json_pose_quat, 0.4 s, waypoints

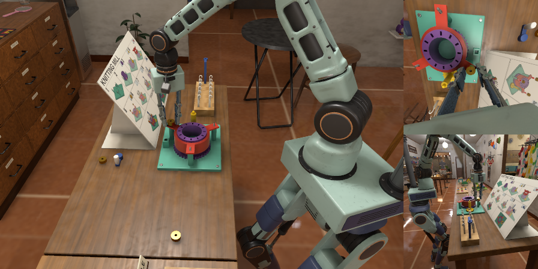R 377 -368 961, 0 1 -100, 100 -1 0, 32. Base. Camera 532 463 1573, -24 -74 -63, -95 30 0
{"arm": {"position": [0.377, -0.368, 0.961], "rotation": [0.003, -0.710, -0.705, -0.003], "gripper": 0.032}, "base": [0.000, 0.000, 0.000]}

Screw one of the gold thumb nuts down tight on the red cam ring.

{"arm": {"position": [0.377, -0.369, 0.961], "rotation": [0.000, -0.545, -0.839, -0.004], "gripper": 0.000}}
